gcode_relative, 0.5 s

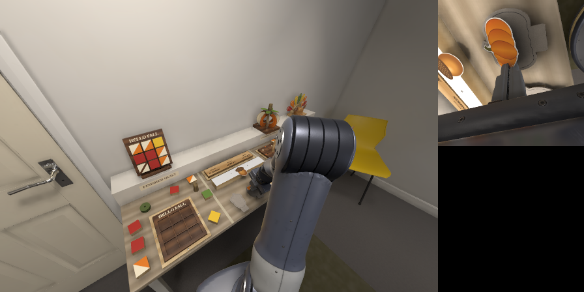R 437 -163 51, 34 6 -94, -92 -16 -35, 0. Base. Camera 25 130 664, 78 -21 -59, -26 -96 0

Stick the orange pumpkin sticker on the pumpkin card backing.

G91 G1 X0.4 Y0.3 Z-6.3 A-1.9 B8.2 C-0.5 S0.0
